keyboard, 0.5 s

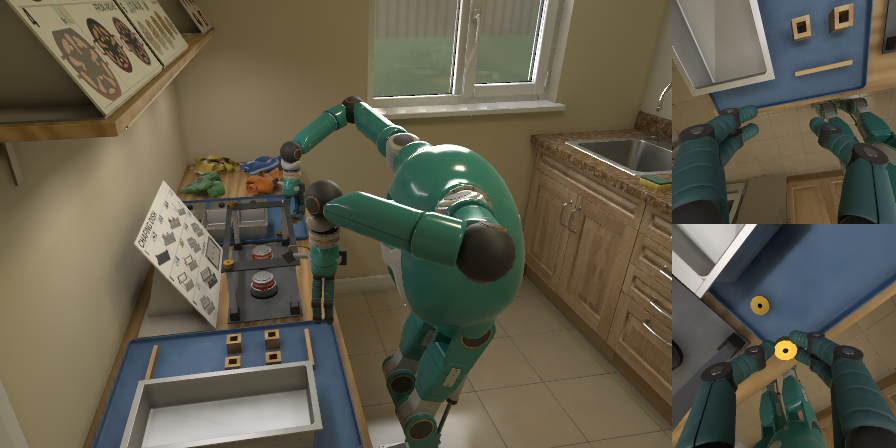R -154 701 1514, -1 100 -1, 51 1 86, 17, tips 0 -18 145, 12 14 146, -12 18 147. L -27 576 811, 0 100 -1, 10 1 100, 57, tips 0 38 145, 12 -37 147, -12 -37 147. Base. Camera 775, -1 43 90, 100 1 0

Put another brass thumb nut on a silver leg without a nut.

R> d2 r113 s13 q4 x15 thumb 0 4 -1 index 0 -2 -1 middle 0 -2 -1
